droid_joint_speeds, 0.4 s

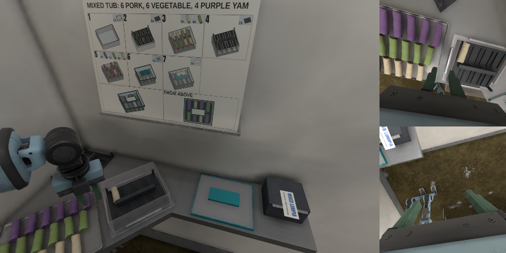R joints 9 113 9 134 105 -72 46, 328 -362 1023, 0 0 -100, 0 -100 0, 110. L joints 86 75 -76 117 80 -85 86, 399 384 907, 0 0 -100, 70 -72 0, 29. Torso joints 455. Base. Head 14 35. Camera 170 21 1387, 80 20 -57, 24 -97 0

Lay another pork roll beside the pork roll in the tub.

[-0.01, 0.01, 0.01, 0.00, 0.00, 0.00, 0.00, 0.00, -0.33, 0.50, -0.13, 0.53, -0.23, 0.39, 0.13, 0.74, 0.000, 0.000, 0.000, 0.000, 0.00, 0.00]
